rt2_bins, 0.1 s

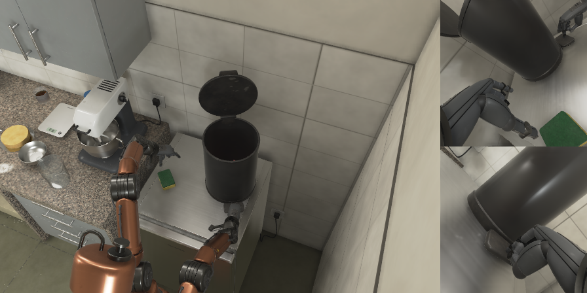R 526 393 22, 31 42 -85, 52 68 52, 0, tips 18 37 68, 14 43 105, 5 37 63, -9 34 56. L 318 670 170, 9 1 -100, -99 -6 -9, 56, tips 13 7 104, 13 -86 105, 5 -37 62, -8 -34 55. Camera 146 -410 1654, 22 57 -79, 92 -38 -1

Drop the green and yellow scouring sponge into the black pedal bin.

0 128 128 128 128 128 128 255 128 128 128 128 128 128 128 128 128 128 128 128 122 129 116 127 132 126 78 128 128 128 128 128 128 128 128 128 128 128 128
